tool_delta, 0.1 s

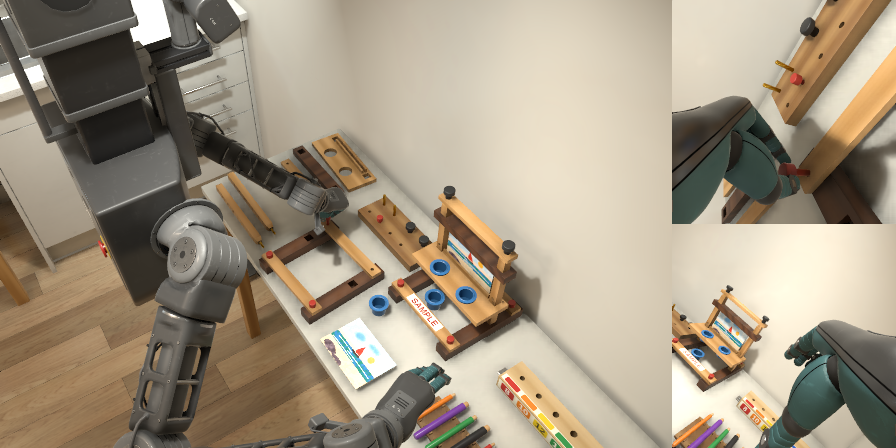R 95 994 511, 26 91 32, 57 -41 71, 96, tips 15 -12 123, 21 106 124, 4 106 125, -13 107 122. L -63 1290 1220, -25 90 35, -85 -4 -53, 6, tips 16 -31 124, 16 -59 125, 7 -45 63, -10 -43 55. Base. Camera 1366, -2 73 68, 100 3 0

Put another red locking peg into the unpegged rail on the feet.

R500500500t500500500r500500500 L502500505500500500494t501489497i502511497m500500500r500500500 B500500500
